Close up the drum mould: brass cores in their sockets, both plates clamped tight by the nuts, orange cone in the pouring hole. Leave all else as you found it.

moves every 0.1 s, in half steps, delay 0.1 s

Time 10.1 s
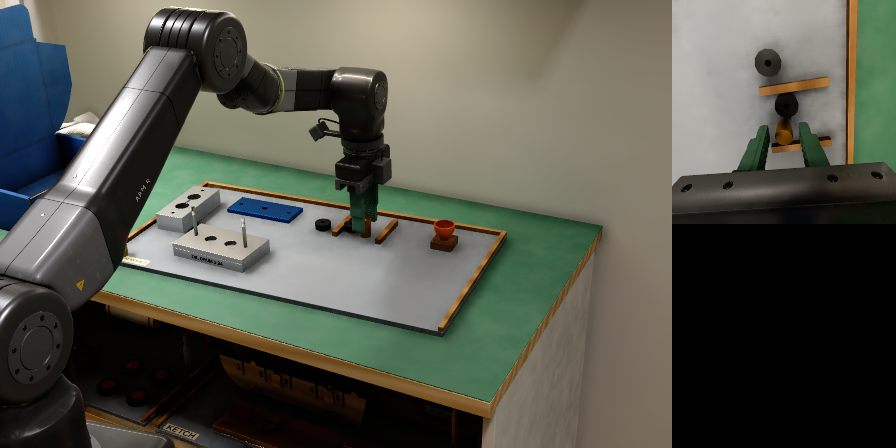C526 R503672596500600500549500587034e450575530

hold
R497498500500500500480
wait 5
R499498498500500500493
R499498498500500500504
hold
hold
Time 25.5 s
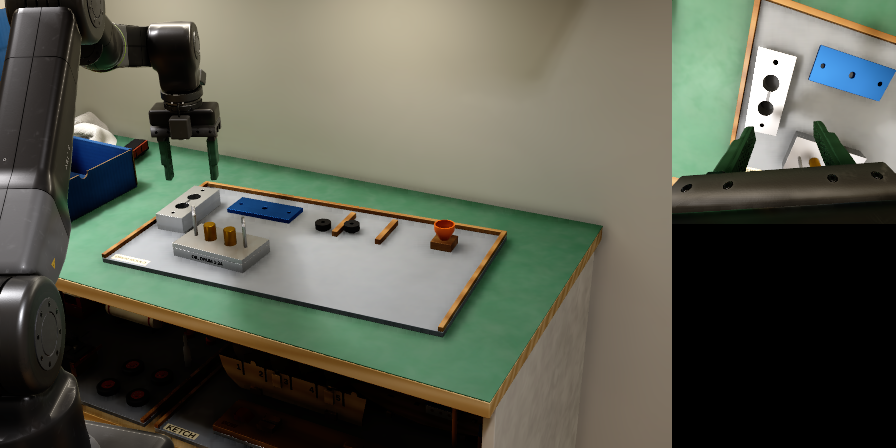C526 R429655614500600500600500491068e409561532

R487546523501534502500
R496538508
R500524503503504500500
R500510497
R500502497500500500500
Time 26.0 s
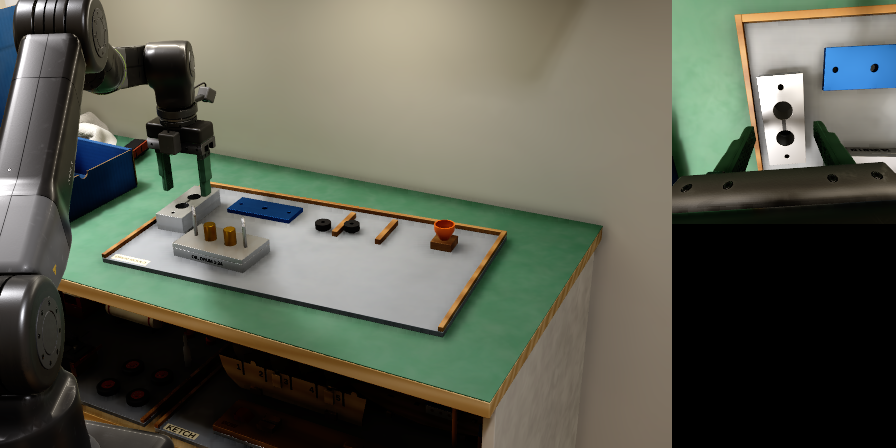C526 R424665622500600500591500460068e407571538

hold
hold
R500504497
R500514497
R500524497
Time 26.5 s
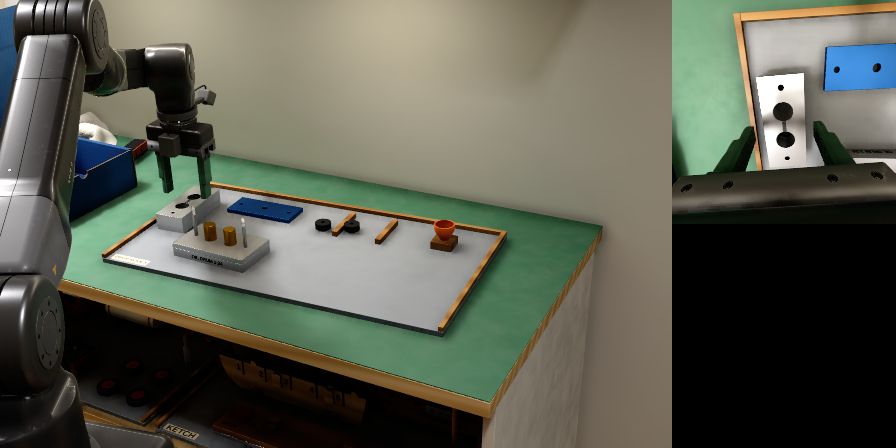C526 R424666622500600500591500459068e407571539

R500528497
R502522496
R502514499
R502506499
hold
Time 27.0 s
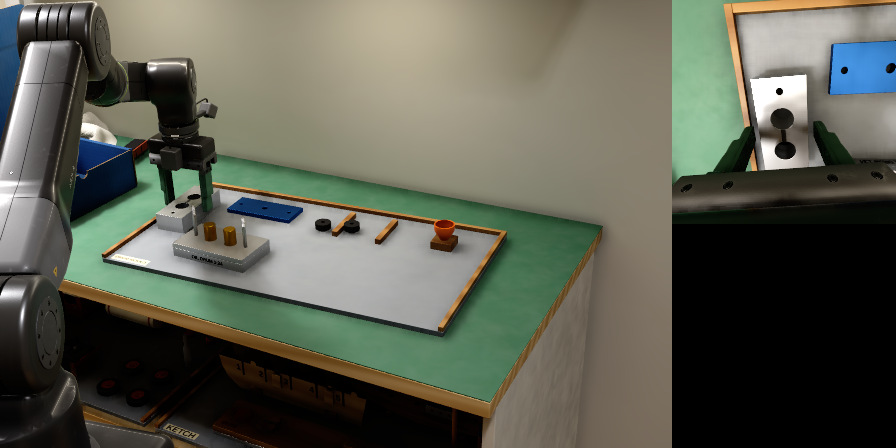C526 R424672622500600500591500460068e407574540

R500498497
hold
R500498497500500500475
hold
hold
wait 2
